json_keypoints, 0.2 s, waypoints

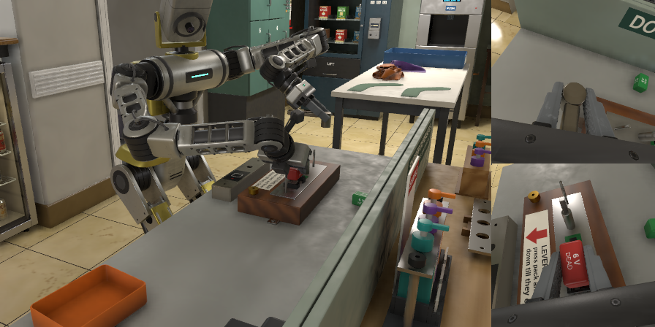R 528 -110 92, -14 77 -62, 98 18 0, 28. L 475 139 166, 75 24 -61, 30 -95 0, 27. Base. Camera 1082 -1038 493, -57 75 -34, 79 61 0
{"right": {"points": [545.3, -202.5, 166.4, 504.4, -114.0, 92.4, 551.9, -105.4, 92.2]}, "left": {"points": [384.2, 110.7, 239.7, 481.6, 116.6, 166.0, 467.6, 161.5, 166.1]}, "base": [0.0, 0.0, 0.000]}

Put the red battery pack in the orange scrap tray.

{"right": {"points": [545.4, -202.7, 180.1, 518.4, -111.6, 106.2, 538.1, -108.0, 106.1]}, "left": {"points": [384.1, 110.6, 239.8, 477.5, 129.2, 166.1, 471.4, 148.6, 166.1]}, "base": [-0.1, 0.0, 0.000]}
